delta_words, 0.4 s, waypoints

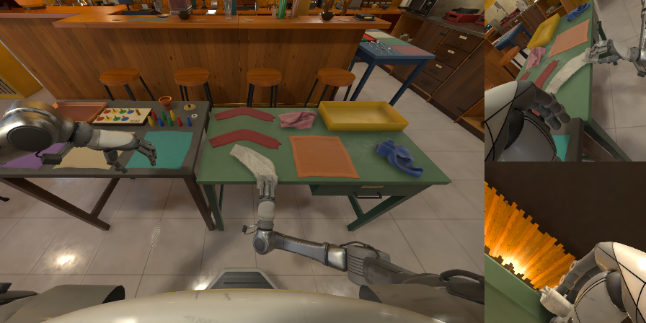R 97 619 381, 10 8 99, 1 -100 8, 24, tips 15 30 134, 25 70 136, 6 70 136, -11 69 131. L -341 415 330, 0 100 0, -87 0 -50, 69, tips 12 -8 134, 25 -94 135, 7 -93 135, -11 -94 131. Base. Head 0 50. Camera 1415, 0 77 64, 100 0 0

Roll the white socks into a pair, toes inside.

R up 5 tipnear 1 close 15t501507500i499490499m500491499r500492500 L right 0 open 1t500500500i500500500m500500500r500500500 B500500500
